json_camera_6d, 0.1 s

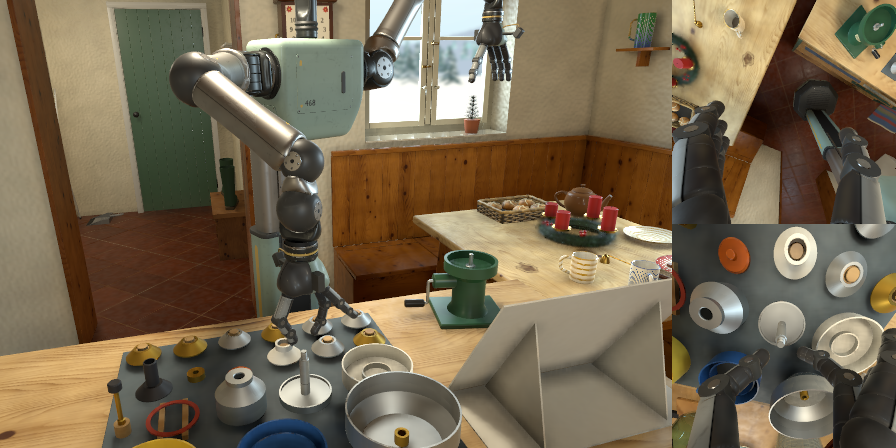R -58 196 880, 2 95 31, 77 -21 60, 31, tips 0 -26 145, 23 102 129, 0 23 147, -23 100 131. L 448 -435 1419, 2 95 32, -77 21 -60, 126, tips 0 76 145, 23 -74 147, 0 -74 147, -23 -74 147. Base. Camera 607, -2 -95 -31
{"right": {"position": [-0.058, 0.196, 0.880], "rotation": [-0.634, -0.232, 0.738, 0.773, -0.209, 0.598], "gripper": 0.031, "thumb": [0.000, -0.026, 0.145], "index": [0.023, 0.102, 0.129], "middle": [0.000, 0.023, 0.147], "ring": [-0.023, 0.100, 0.131]}, "left": {"position": [0.448, -0.435, 1.419], "rotation": [0.632, 0.235, -0.738, -0.775, 0.211, -0.596], "gripper": 0.126, "thumb": [0.000, 0.076, 0.145], "index": [0.023, -0.074, 0.147], "middle": [0.000, -0.074, 0.147], "ring": [-0.023, -0.074, 0.147]}, "base": [0.000, 0.000, 0.000]}

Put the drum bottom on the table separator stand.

{"right": {"position": [-0.061, 0.202, 0.879], "rotation": [-0.633, -0.229, 0.739, 0.774, -0.206, 0.599], "gripper": 0.031, "thumb": [0.000, -0.025, 0.145], "index": [0.023, 0.102, 0.130], "middle": [0.000, 0.024, 0.147], "ring": [-0.023, 0.103, 0.129]}, "left": {"position": [0.448, -0.435, 1.419], "rotation": [0.632, 0.235, -0.738, -0.775, 0.211, -0.596], "gripper": 0.126, "thumb": [0.000, 0.076, 0.145], "index": [0.023, -0.074, 0.147], "middle": [0.000, -0.074, 0.147], "ring": [-0.023, -0.074, 0.147]}, "base": [0.000, 0.000, 0.000]}
